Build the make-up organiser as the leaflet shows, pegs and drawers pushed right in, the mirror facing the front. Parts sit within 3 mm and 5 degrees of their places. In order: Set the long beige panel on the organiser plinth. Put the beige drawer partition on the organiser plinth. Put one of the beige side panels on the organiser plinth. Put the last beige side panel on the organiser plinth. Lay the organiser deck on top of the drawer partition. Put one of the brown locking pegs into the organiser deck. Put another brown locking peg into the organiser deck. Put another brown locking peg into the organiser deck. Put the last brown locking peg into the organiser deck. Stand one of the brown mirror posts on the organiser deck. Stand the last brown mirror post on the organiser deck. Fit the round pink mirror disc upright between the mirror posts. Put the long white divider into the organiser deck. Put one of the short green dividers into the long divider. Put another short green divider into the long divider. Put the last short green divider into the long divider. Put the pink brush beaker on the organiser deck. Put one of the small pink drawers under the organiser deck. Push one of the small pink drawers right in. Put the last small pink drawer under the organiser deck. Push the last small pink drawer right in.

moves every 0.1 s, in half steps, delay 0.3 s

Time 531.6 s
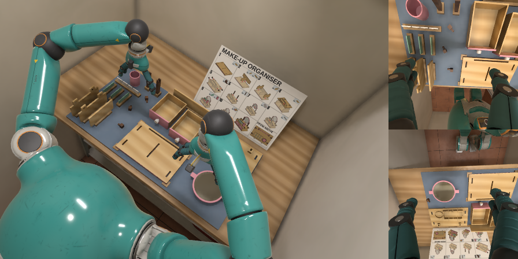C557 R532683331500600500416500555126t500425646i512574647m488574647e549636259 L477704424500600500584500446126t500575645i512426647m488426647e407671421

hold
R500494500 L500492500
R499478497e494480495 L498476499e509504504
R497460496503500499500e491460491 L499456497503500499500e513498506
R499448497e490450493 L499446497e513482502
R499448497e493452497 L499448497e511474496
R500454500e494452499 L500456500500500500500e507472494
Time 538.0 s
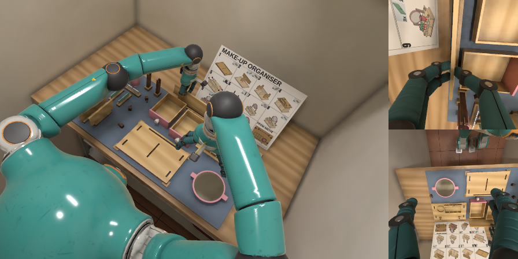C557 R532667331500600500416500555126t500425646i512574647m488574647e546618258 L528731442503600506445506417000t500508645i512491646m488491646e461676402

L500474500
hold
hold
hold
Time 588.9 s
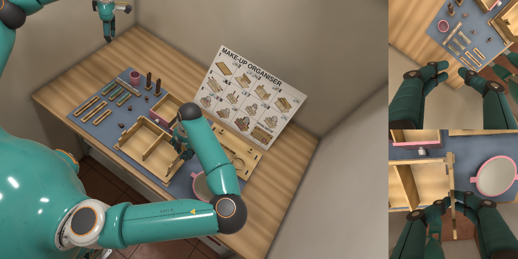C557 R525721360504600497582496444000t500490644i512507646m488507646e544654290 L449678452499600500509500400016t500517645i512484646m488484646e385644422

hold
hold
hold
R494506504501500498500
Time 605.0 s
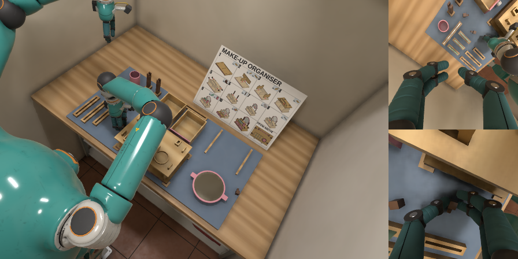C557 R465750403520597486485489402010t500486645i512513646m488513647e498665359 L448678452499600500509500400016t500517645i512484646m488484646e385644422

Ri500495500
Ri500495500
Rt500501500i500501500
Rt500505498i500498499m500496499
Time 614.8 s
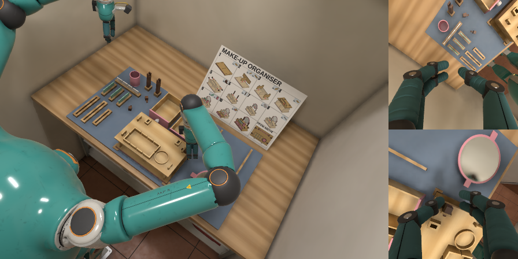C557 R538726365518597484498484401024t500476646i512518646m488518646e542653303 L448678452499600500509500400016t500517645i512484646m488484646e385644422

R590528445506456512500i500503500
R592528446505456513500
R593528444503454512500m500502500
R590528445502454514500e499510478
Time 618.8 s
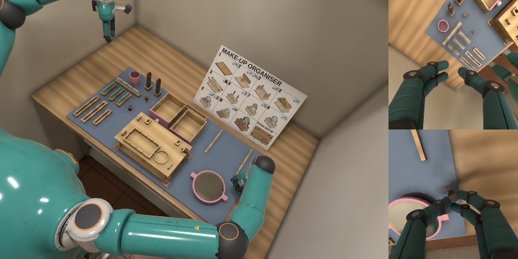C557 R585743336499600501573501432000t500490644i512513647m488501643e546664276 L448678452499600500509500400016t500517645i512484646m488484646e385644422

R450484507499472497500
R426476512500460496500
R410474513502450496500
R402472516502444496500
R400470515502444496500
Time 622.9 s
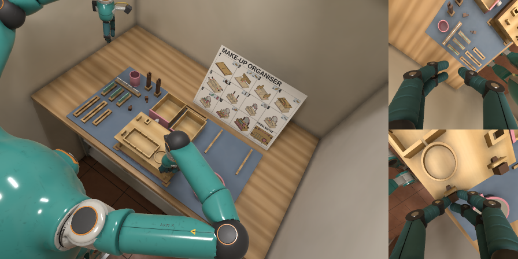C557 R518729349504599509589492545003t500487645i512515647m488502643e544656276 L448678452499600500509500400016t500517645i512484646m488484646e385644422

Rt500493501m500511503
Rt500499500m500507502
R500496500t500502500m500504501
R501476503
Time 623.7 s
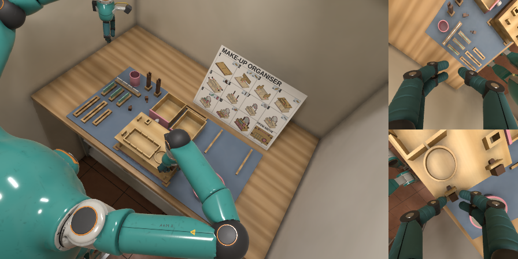C557 R518726349504599509589492545021t500480645i512519647m488518646e544656276 L448678452499600500509500400016t500517645i512484646m488484646e385644422

R466498595512494503500e496492582
R464510600512494503500e492492587
R466510601514494502500
R466510599514492502500
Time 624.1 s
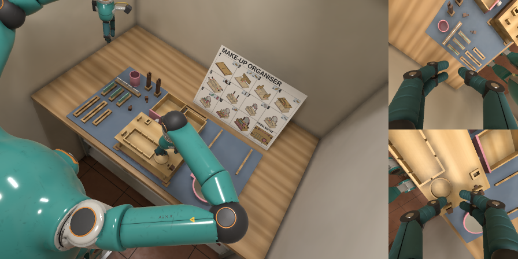C557 R513718364503599516588490547021t500480645i512519647m488519646e543653285 L448678452499600500509500400016t500517645i512484646m488484646e385644422

R465512598514492502500
R465512598514494502500
R465510598514494504500
R466510599514492504500e473514571
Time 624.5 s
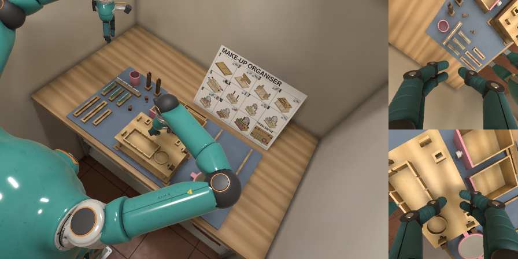C557 R505720385500597524585487551022t500480645i512519647m488519647e541652304 L448678452499600500509500400016t500517645i512484646m488484646e385644422

R466510599516492503500e471514566
R466510599516494503500e468522567
R466510599514494504500e464524567
R466508599514492504500
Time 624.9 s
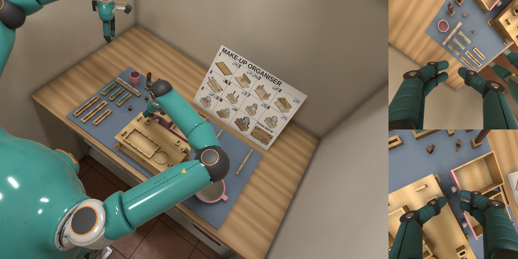C557 R498722407496594533583485554022t500480645i512519647m488519647e536656321 L448678452499600500509500400016t500517645i512484646m488484646e385644422

R466512599514492504500
R468520596514494504500
R471534586514494504500
R479558559
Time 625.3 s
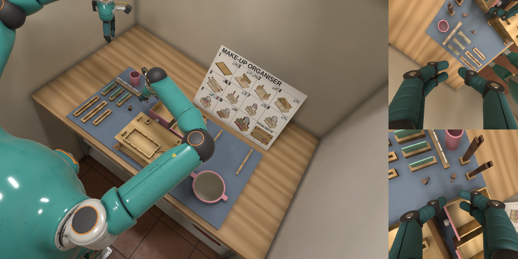C557 R490724429491590542580482557022t500480645i512519647m488519647e528661336 L448678452499600500509500400016t500517645i512484646m488484646e385644422

R491578529506498501500
R498574510
R499554502
R500528500
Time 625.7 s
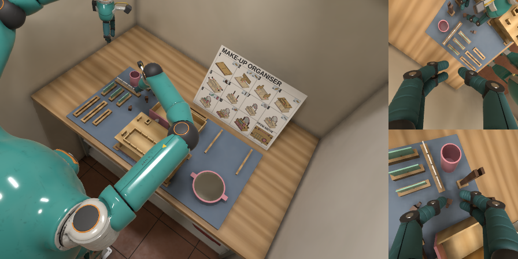C557 R485734445487587547579480558022t500480645i512519647m488519647e519670348 L448678452499600500509500400016t500517645i512484646m488484646e385644422

R501512498
hold
hold
R501510498499500497500
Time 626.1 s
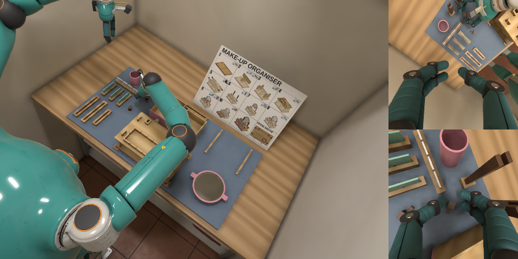C557 R485744445487586549579479558022t500480645i512519647m488519647e518677349 L448678452499600500509500400016t500517645i512484646m488484646e385644422

R504522497
R502528496
R501526498
R500516500
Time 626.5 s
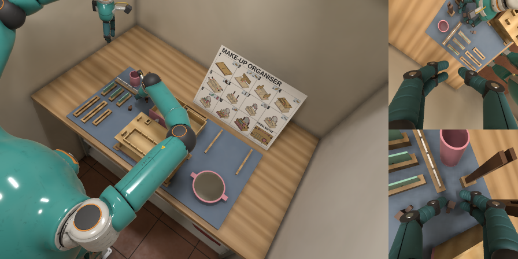C557 R485745445488587548578478558022t500480645i512519647m488519647e518678349 L448678452499600500509500400016t500517645i512484646m488484646e385644422

hold
hold
Rt500503500i500496500m500496500
Rt500504500i500495500m500495500
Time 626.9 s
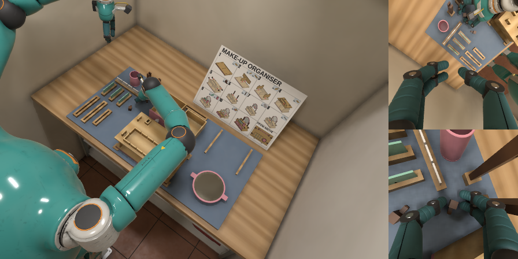C557 R485750445488587548579479558022t500480645i512519647m488519647e518680349 L448678452499600500509500400016t500517645i512484646m488484646e385644422

Ri500495500
R500500500t500504500i500495500m500495500
Rt500504500i500495500m500495500
Rt500504500i500495500m500495500
Rt500504500i500495500m500495500
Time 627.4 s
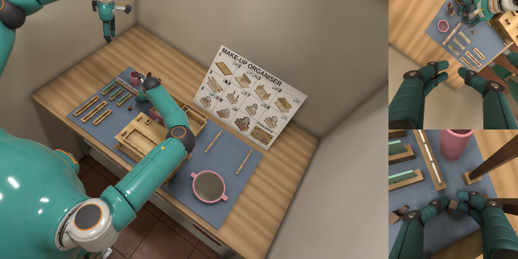C557 R485750445488587548579479558014t500483645i512514647m488515647e518680349 L448678452499600500509500400016t500517645i512484646m488484646e385644422

Rt500499500i500495500m500500499
Ri500495500m500500499
Rt500505498i500498499m500495498
Rt500510496i500496497m500492497
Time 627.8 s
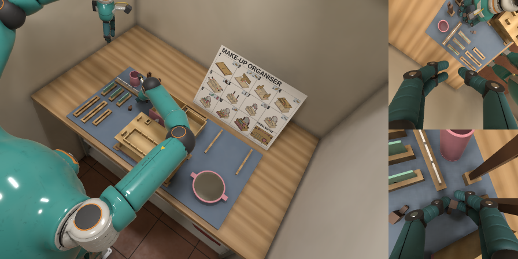C557 R485750445488587548579478558007t500486646i512509647m488512647e518680349 L448678452499600500509500400016t500517645i512484646m488484646e385644422

Rt500514495i500494496m500489497
R500498500t500511495m500489496
R500486500t500509496m500488495
R500472500t500508497m500486495
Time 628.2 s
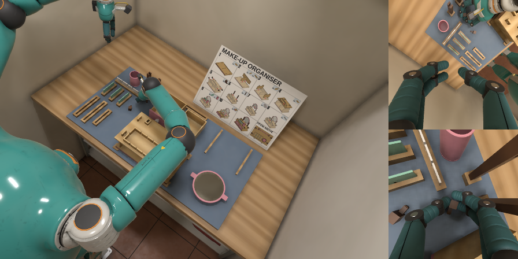C557 R485750445488587548579478558003t500488645i512504645m488512647e518680349 L448678452499600500509500400016t500517645i512484646m488484646e385644422

R500464500m500485494
R500468500
R500480500
hold
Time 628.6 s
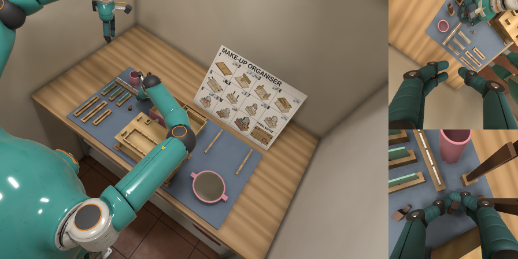C557 R485746445488587548579478558000t500490644i512501643m488513647e519679349 L448678452499600500509500400016t500517645i512484646m488484646e385644422

R500500500
hold
R499498497498498499500
R495490482499490497500
R491478463502480496500e525474476
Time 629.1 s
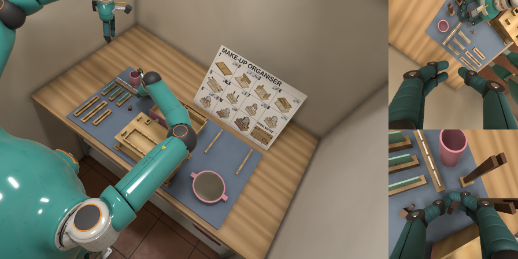C557 R485742445488587548579479558000t500489645i512501643m488513647e519676349 L448678452499600500509500400016t500517645i512484646m488484646e385644422

R485466442503470495500
R481458427501462494500
R480454420502456492500
R479454417502456492500
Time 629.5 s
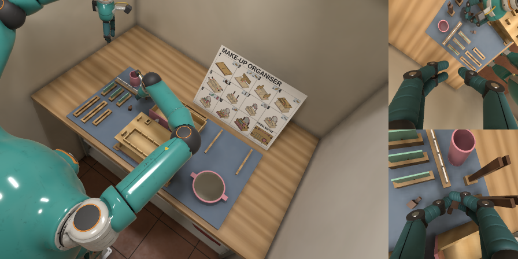C557 R484739439485587547572476566000t500489645i512501643m488513647e521674346 L448678452499600500509500400016t500517645i512484646m488484646e385644422

R478452416503456493500
R478454419505456494500
R480466424504458495500
R483482432503462495500
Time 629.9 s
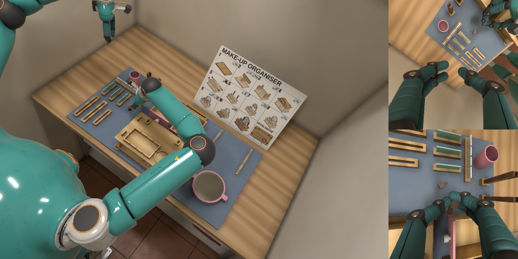C557 R479729422477587543547471584000t500489645i512501643m488513647e530667336 L448678452499600500509500400016t500517645i512484646m488484646e385644422

R488508459501476498500
R495528487e504508495
R499526497
hold
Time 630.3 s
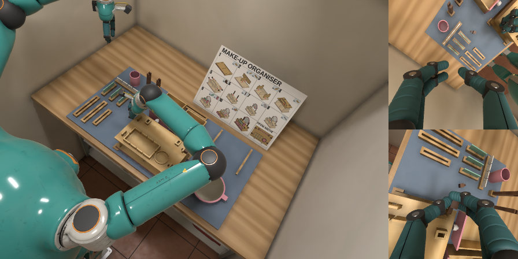C557 R475723406469587539519466592000t500489645i512501643m488513647e536664325 L448678452499600500509500400016t500517645i512484646m488484646e385644422

R500502500
hold
R500502500
R504506497501500498500
R508512493
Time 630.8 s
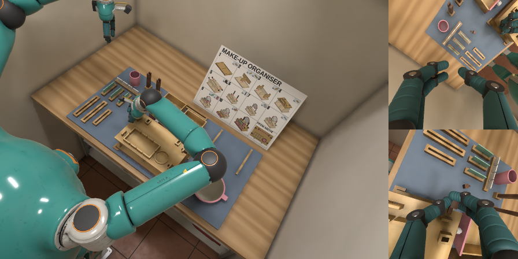C557 R475727406468587538518467592000t500489645i512501643m488513647e537665325 L448678452499600500509500400016t500517645i512484646m488484646e385644422

R509508491
R510504494
R509500495
R507500494
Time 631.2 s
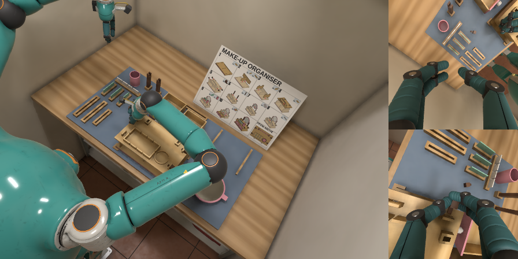C557 R476729405468587538518466592000t500489645i512501643m488513647e538666324 L448678452499600500509500400016t500517645i512484646m488484646e385644422

R504500495
hold
Rt500507497m500485493
hold
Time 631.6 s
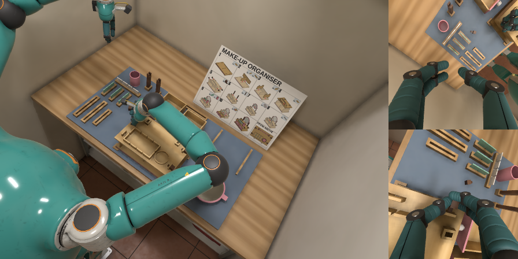C557 R477729404468587538518466592000t500489645i512501643m488513647e539666322 L448678452499600500509500400016t500517645i512484646m488484646e385644422

hold
R504500497
R509500495
R510500494
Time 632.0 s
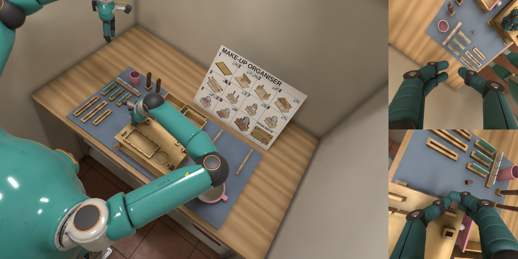C557 R477729404468587538518466592000t500489645i512501643m488512647e539666322 L448678452499600500509500400016t500517645i512484646m488484646e385644422

R510500494
R506500496
Rt500506498m500489496
Rt500502499m500496499
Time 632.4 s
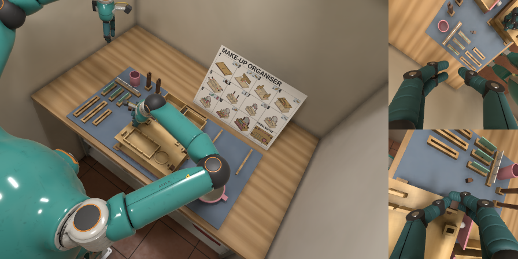C557 R479729403468587538518466592000t500489645i512501643m488512647e539666320 L448678452499600500509500400016t500517645i512484646m488484646e385644422

Rt500499500i500501500m500501500
Rt500498500i500503500m500502500
Rt500496500i500504500m500503499
Rt500495500i500505500m500504499
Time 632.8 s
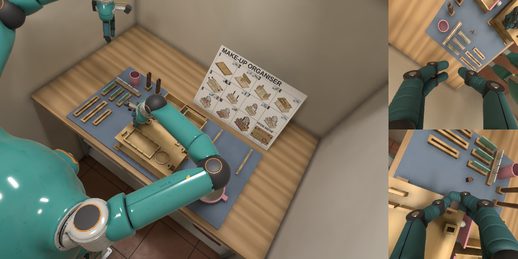C557 R479729402468587538518466592001t500488645i512500643m488513648e540666320 L448678452499600500509500400016t500517645i512484646m488484646e385644422

Rt500491500i500512502m500506499
R501502498t500490501i500513503m500504500
Rt500490502i500511503m500502500
Rt500491502i500507502
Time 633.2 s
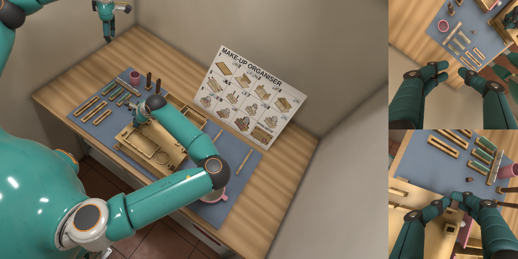C557 R479729402468587538518466592007t500486644i512504643m488516647e540666320 L448678452499600500509500400016t500517645i512484646m488484646e385644422

R500500500500502500500t500491502m500499500
R498486504498508499500
R495472506495520496500t500494502i500502500
R490478517492538494500t500504499i500499499m500498499
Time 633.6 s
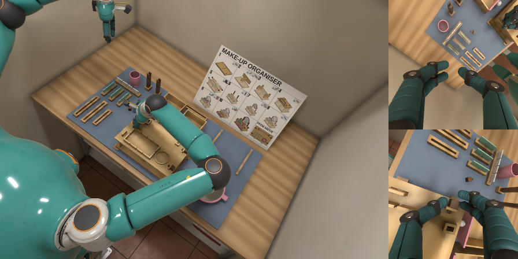C557 R480728402468587538518466592019t500481644i512517646m488519647e540666319 L448678452499600500509500400016t500517645i512484646m488484646e385644422

R484496524488554492500t500511497i500495498m500495498
R483508527486564493500t500501500i500500501m500500499e453470562
R485508528485568495500t500503499i500498500m500498499e445470565
R486510529484568497500t500498501i500504501m500503501e441476565
